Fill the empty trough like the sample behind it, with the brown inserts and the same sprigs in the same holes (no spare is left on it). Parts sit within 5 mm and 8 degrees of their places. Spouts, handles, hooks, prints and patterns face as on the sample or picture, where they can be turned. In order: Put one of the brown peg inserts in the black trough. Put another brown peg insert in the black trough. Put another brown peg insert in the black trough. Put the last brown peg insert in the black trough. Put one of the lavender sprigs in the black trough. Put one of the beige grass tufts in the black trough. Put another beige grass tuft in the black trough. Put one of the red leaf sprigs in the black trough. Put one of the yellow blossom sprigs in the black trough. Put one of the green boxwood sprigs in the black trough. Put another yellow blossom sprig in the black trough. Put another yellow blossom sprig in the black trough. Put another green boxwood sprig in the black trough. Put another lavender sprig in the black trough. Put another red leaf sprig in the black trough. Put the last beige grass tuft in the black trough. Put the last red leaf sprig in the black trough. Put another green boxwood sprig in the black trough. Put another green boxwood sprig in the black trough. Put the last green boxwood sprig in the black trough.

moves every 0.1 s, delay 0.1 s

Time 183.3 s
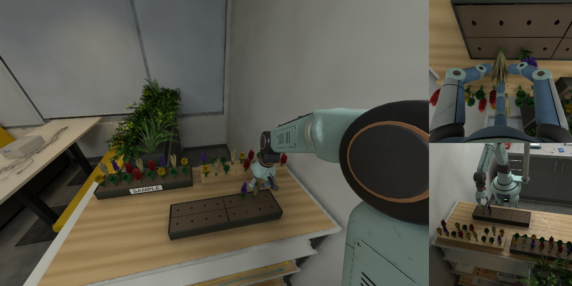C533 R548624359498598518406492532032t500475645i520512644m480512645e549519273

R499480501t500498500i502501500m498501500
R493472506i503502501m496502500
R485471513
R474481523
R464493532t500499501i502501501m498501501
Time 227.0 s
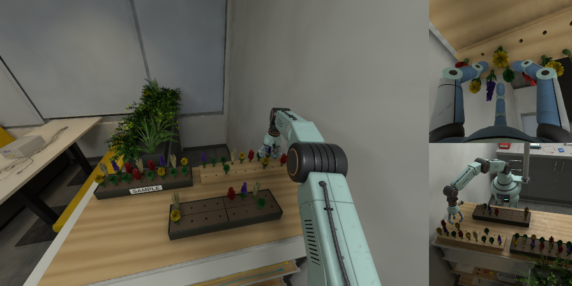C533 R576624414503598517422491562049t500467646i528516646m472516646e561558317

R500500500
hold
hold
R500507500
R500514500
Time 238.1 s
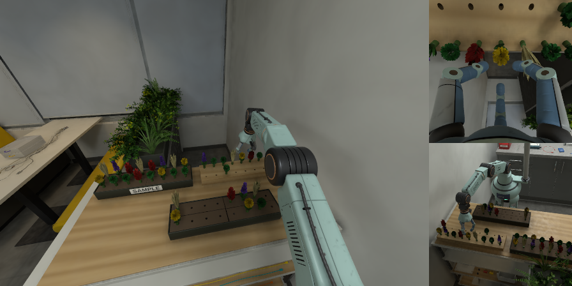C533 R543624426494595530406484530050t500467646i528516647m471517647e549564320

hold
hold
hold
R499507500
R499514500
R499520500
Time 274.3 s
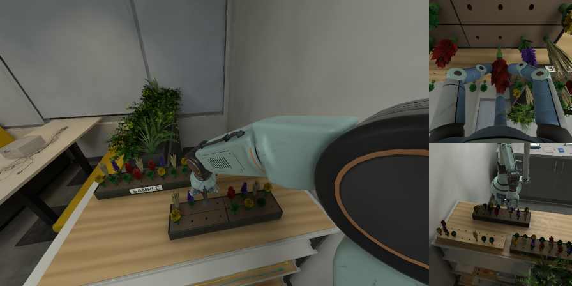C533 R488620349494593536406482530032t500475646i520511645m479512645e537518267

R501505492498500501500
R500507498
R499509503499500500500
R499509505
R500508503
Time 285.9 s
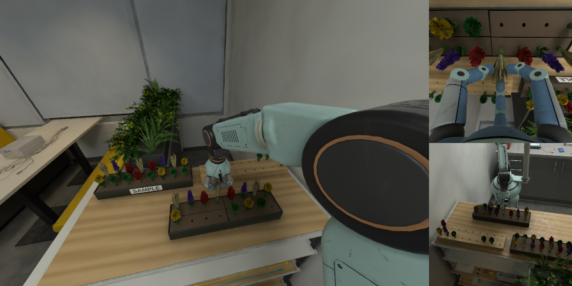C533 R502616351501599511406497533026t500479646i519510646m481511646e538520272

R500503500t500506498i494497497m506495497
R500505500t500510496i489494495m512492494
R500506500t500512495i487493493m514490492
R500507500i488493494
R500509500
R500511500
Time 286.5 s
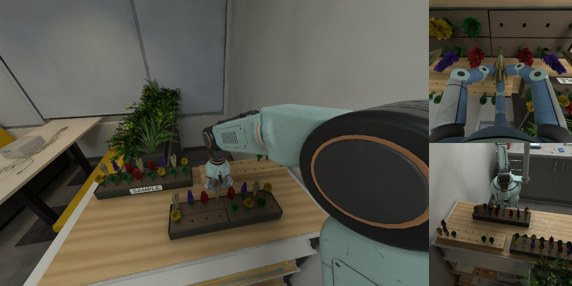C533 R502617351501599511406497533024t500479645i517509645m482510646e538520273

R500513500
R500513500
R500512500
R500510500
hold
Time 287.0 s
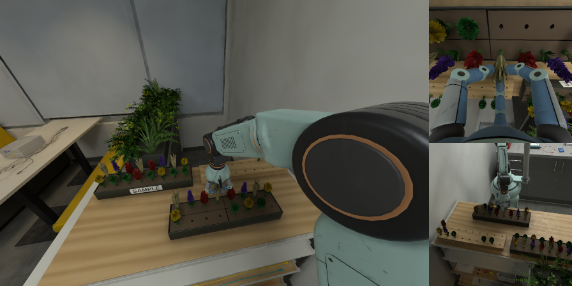C533 R502623351501599511406497533024t500479645i517509645m482510646e537521275

R499503500t500508497i491495496m511493495
Rt500503499i497498499m504497499
Rt500499500i501501500m499500500
Rt500497500i503502500m497501500
Rt500496500i504502500m497502500
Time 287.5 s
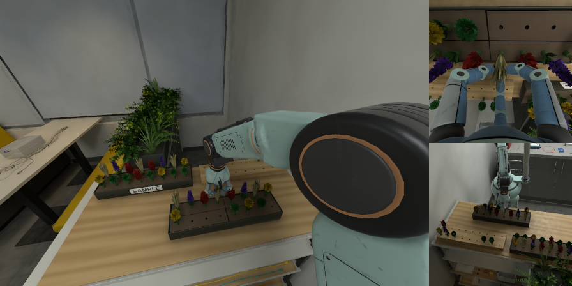C533 R502624351501599511406497533027t500478646i518510645m481511646e537521275

hold
Rt500498500m497502500
Rt500498500i502502501
Ri502502501
Rt500498501i503502502
Ri502501501m499501501
hold
Rt500499500
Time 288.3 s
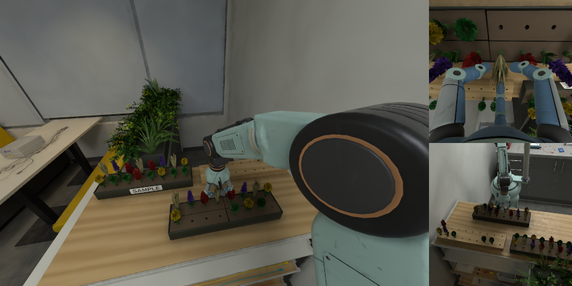C533 R502624351501599511406497533040t500472647i524514647m476514647e537521275

R500499500
R500490500
R502481501t500497500i503502500m497502500
R509474506
R519473513501502500500
R531483521502503500500
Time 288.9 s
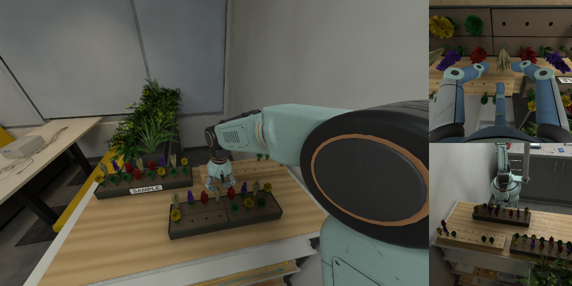C533 R505615353501599512406497533046t500469646i526515647m473516647e538520273

R541497527503504500500
R545503530503504500500
R545503530503504500500
R545503530503505500500
R546503531503505500500
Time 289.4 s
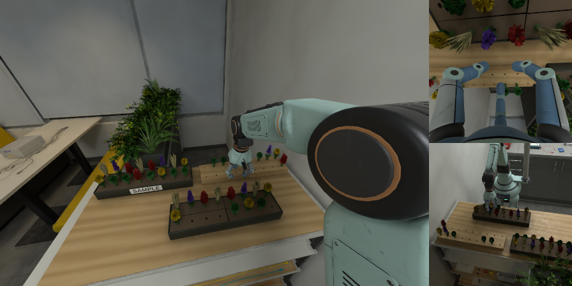C533 R528614368501599516409494540047t500469646i527516647m473516647e543521277

R545503530503504500500
R545503530503504500500
R545503530503504500500
R545504530503504500500
R545503530503505500500
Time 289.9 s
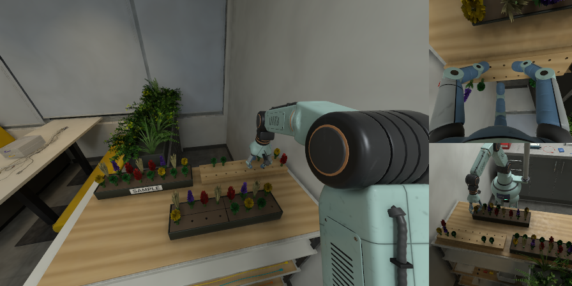C533 R552615385501598520412491547047t500469646i527516647m473516647e549527288

R545503530503505500500
R545503529503504500500
R545503530504504500500
R545503530504505500500
R545503530503505499500
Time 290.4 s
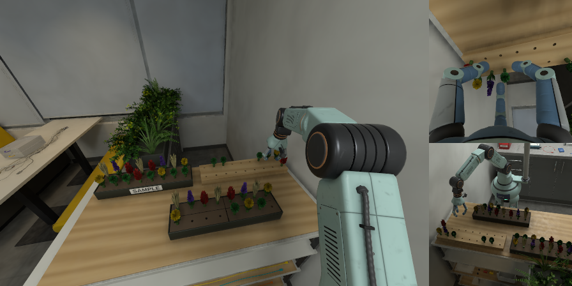C533 R577617401502597525416488554047t500469646i527516647m472516647e559537300

R545503530503504499500
R544504530503504500500
R540505527503504500500
R534506523503503500500
R521508515
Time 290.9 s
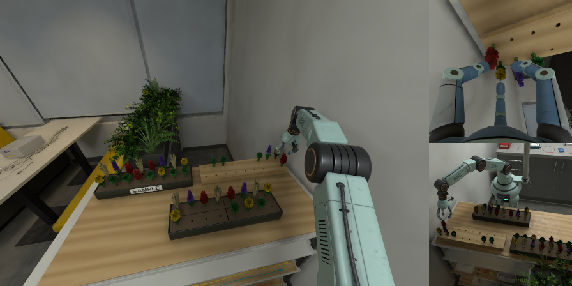C533 R600619417504596529421486559047t500469646i527516647m472516647e571557314

R509511507502501500500
R502507502
hold
hold
hold
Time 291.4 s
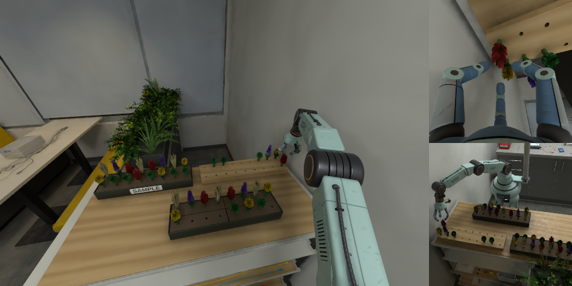C533 R604622420505595531422484560047t500469646i527516647m472516647e575565318

hold
R500509500
R501518500
R501524500
R501526500t500504500i496498500m504498500
R500522499t500503499i496497498m505497498
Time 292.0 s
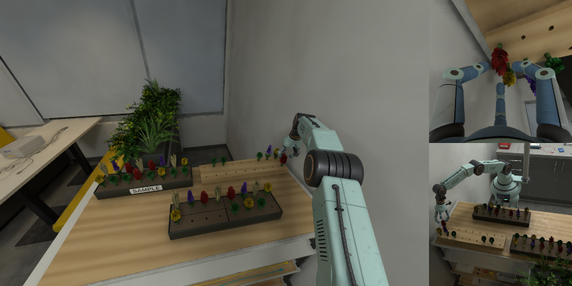C533 R605629420505595531422484560047t500469646i527516647m472516647e575565318

R500515500t500504500i497498500m504498500
R500507500t500502499i497498499m504498498
R500503500t500501501i500500501m500500501
Rt500502499i497498499m503498499
Rt500505499i493496498m507496498
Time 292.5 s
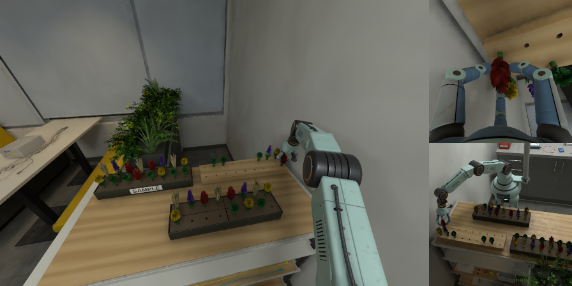C533 R605636420505595531422484560037t500473646i523513646m478513646e575566318

Rt500506498i492496497m508495497
hold
hold
R500492500
R500483500
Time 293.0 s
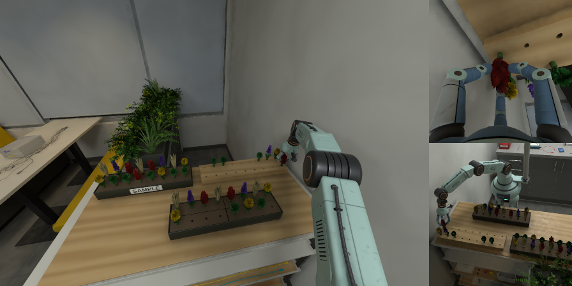C533 R605636420505595531422484560033t500475646i521512645m480512646e575566318

R500476500
R499473499
R496469496i496497499m504497499
R490465491t500503499i497498499m503498499
R477471482
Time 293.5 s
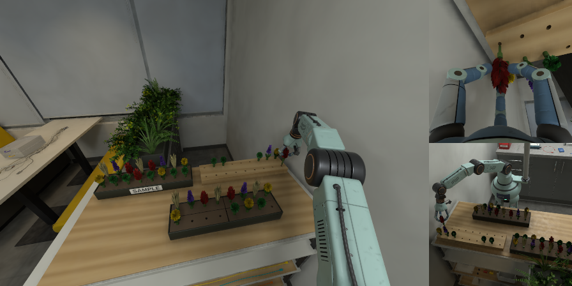C533 R604623419505595531422484560032t500475646i521512645m480512645e575563317

R465480472
R460484467
R461485467t500504499i496497499
R461485468499500500500t500505499i495497498m505497498
R460485467m505496498
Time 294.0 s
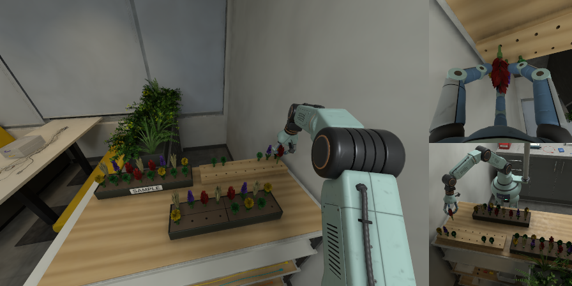C533 R587611405505595532422484560032t500475646i521512646m480512646e564539302

R460485467499501500500t500505498
R461485468
R461485468i495497498
R462485468
R462485468
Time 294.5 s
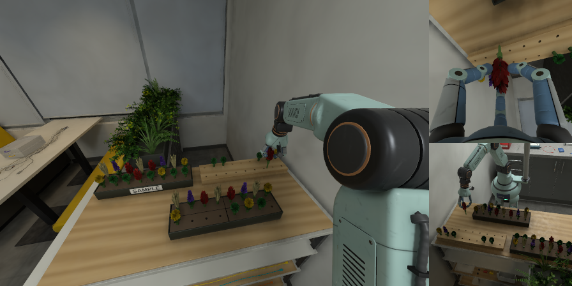C533 R565603387506595531422484561031t500476646i521511646m480511646e553524283

R461485468
R461485468
R461485468
R461485469
R461485468
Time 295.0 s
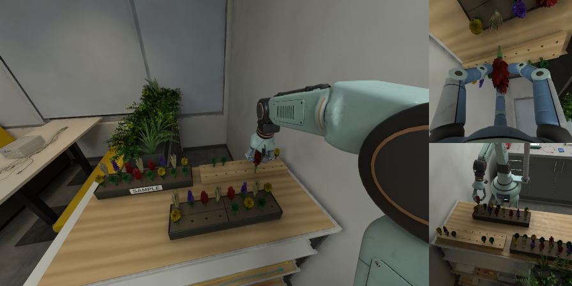C533 R544595369506595531422484561031t500476646i521511646m480511646e548516265

R461488468
R460491467
R460497467499501500500
R461505468
R463519471
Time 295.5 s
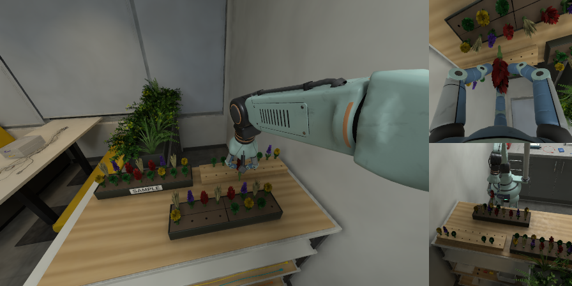C533 R522589351506595531422485561031t500476646i521511646m480511646e548513251

R468530475
R477540481
R484545487
R491544493
R496538497
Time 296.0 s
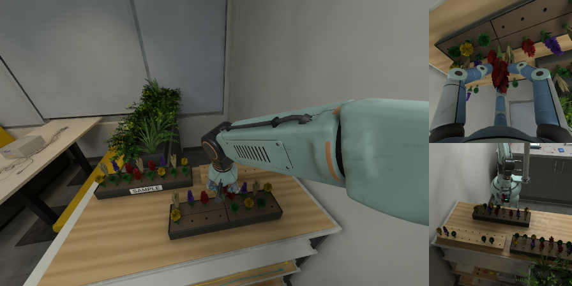C533 R507606338506595531423485562031t500476646i521511646m480511646e547513252

R498528499
R499518499
R500509499
hold
hold
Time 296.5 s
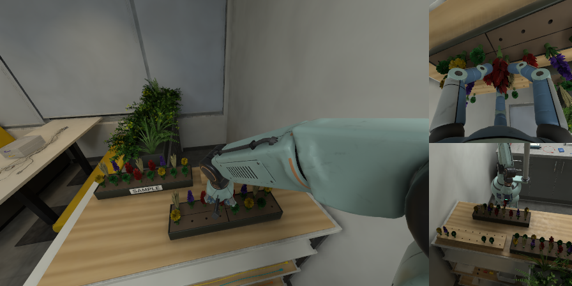C533 R506620337506595530423485562031t500476646i521511646m480511646e544514257

R500500500
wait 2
R499501494499500501500
R498503490499500502500
R498506493499500502500
R499508500
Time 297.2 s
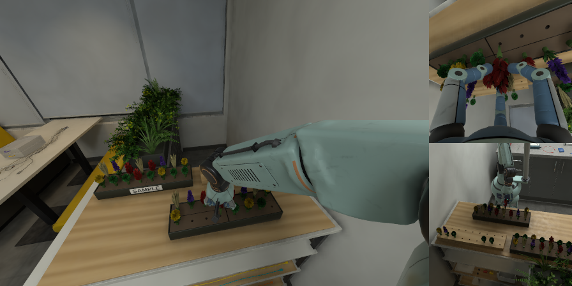C533 R505621335504595529423484562031t500476646i521511646m480511646e545514256

R500509504
R501509504
R501508502
R500507500
R500506499t500503499m506498498
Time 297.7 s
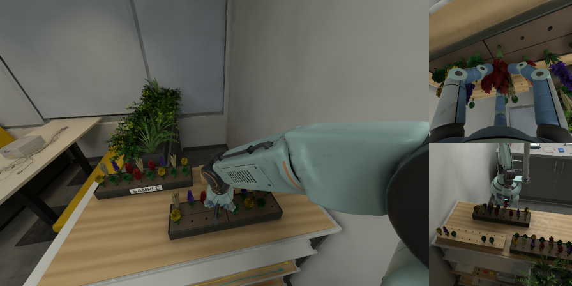C533 R505625336503596529423484562030t500476645i520512645m480511646e543515259

hold
hold
hold
R500505500t500506498i491494496m510495495
R500510500t500509496i488492494m513493493
R500514501i487492494m513493494
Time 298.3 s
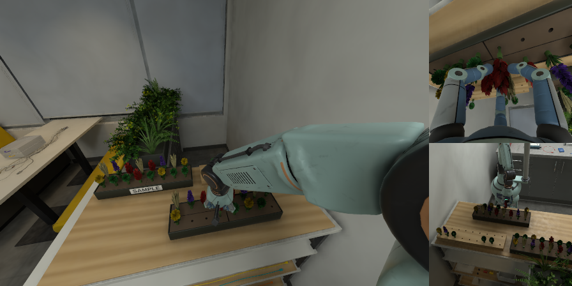C533 R505627336503596529423484562029t500477645i520511645m481511645e543515260

R500517501t500509497
R500517500
R501514500
R500509500
Rt500506498i491495496m509495496
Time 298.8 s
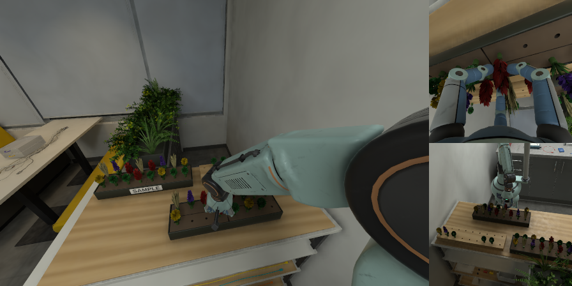C533 R505634336503596529423484562027t500478645i519510645m482511645e540516264

Rt500502499i497498499m503498499
Rt500499500i501500500m499501500
Rt500497500i503501500m498502500
hold
hold
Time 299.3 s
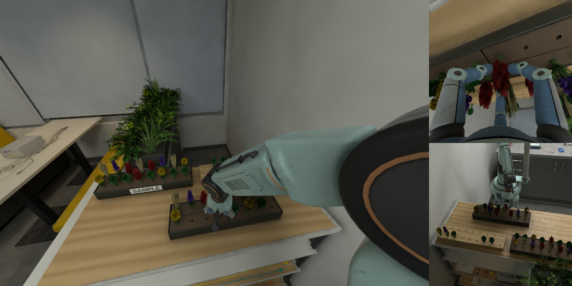C533 R505635335503596529423484562032t500475645i521512645m479512645e540517264

hold
hold
R500491500
R500480500
R500467501
R500457503t500496501i503502501m495502501
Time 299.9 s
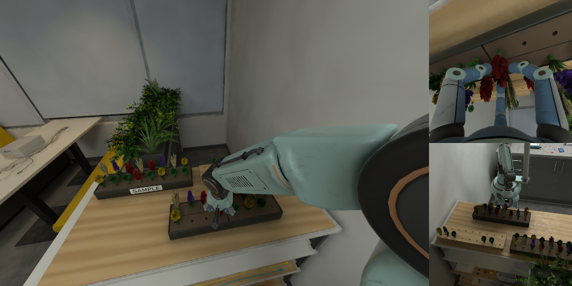C533 R505629336503596529423484562034t500475645i522512645m479513645e541516262

R499456513500498500500t500494501i505503501m494503501
R498462525500496500500t500494501i505504501m494503501
R497479538500495500500t500496501i504503501m496502501
R496495548500494499500
R496506552501494499500
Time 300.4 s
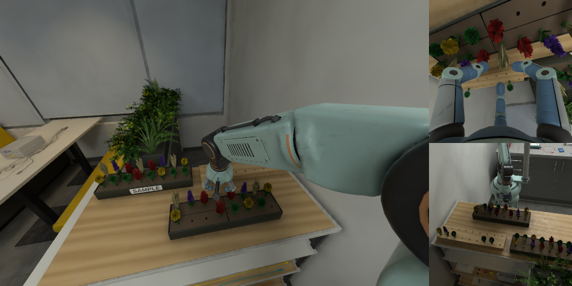C533 R504611349501596529419484557047t500468646i528516646m473516646e543515260

R497510552501494500500
R497511550501494500500
R496511550501493500500
R496512552502493500500
R496512551502494500500
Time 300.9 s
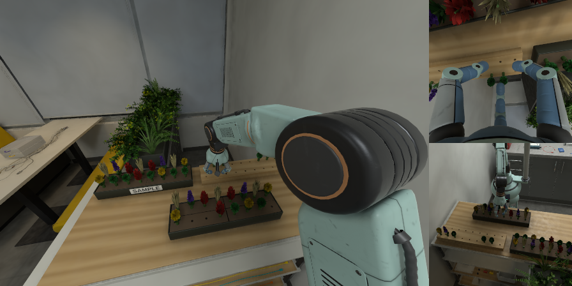C533 R502616377499596529413485546048t500468646i528516646m472516646e535525281

R496511550501494500500
R496511551501493500500
R496512551502493500500
R496512550502494500500
R497512544501495500500
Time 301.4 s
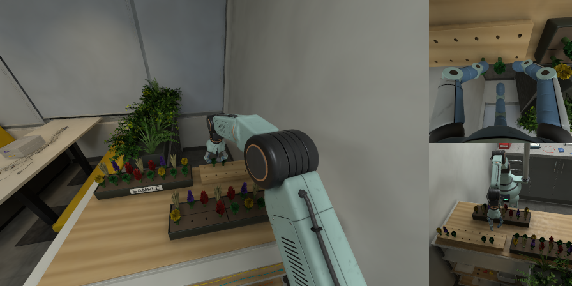C533 R499622404496595530408485535048t500468646i528516646m472516646e530543303

R497513536501495500500
R498513522
R500512510
R500506502501500500500
R500502500
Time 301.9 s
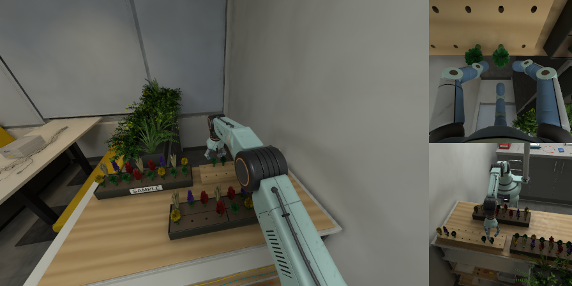C533 R499629417494595530406485530048t500468646i528516646m472516646e528561316

hold
hold
hold
R499506500
R498513500
R499519501
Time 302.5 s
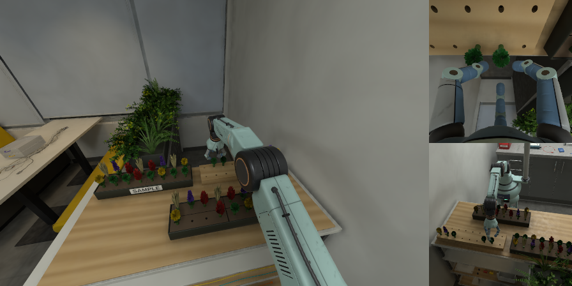C533 R498629418494595530406484530048t500468646i528516646m472516646e528561316

R499520501t500504500i496498500m503498500
R500516500t500503499i497499499m503498499
R500511500t500503500i497499500m503499500
R500506500t500502499i497499499m503498499
R500502500t500501501i499499501m501500501
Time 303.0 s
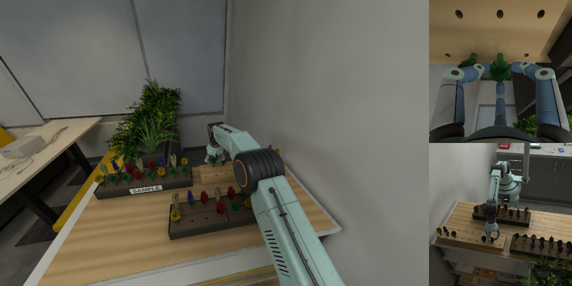C533 R498638418494595530406485530042t500471646i526515646m475514646e528564317

Rt500502500i497498500m503498500
Rt500503501i498499501m502499501
Rt500504500i497498500m504498500
Rt500504500i497498500m504498500
Rt500501500i500499500m501500500
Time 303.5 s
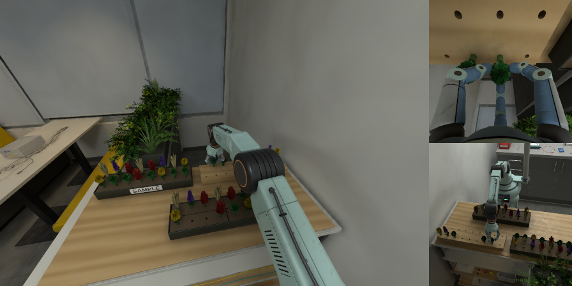C533 R498639418494595530406485530036t500474647i523514647m478513647e528564317

Rt500504498i495497498m504497498
Rt500507497i491495496m508495496
hold
hold
R500491500
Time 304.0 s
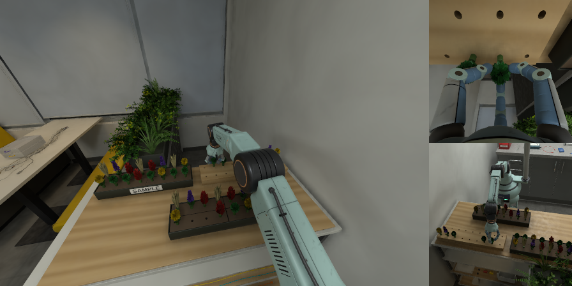C533 R498639418494595530406485530033t500475646i522513646m479512646e528564317

R500482500
R500476500t500504499i496497499m504497499
R500473498i496498499
R498468492
R495467483m505497498
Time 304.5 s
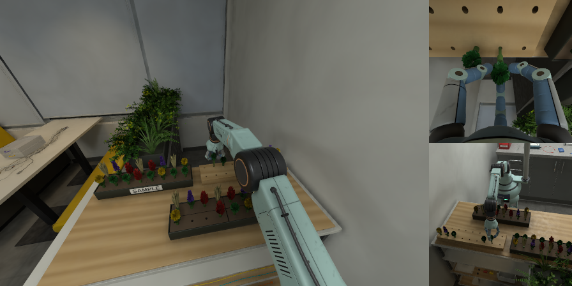C533 R498629417494595530406484530033t500475646i522512646m479512646e528561316

R491476467
R488485454
R487489448i495497498m505496498
R487491447i494497498m506496498
R486491447t500505498i493496497m507495497
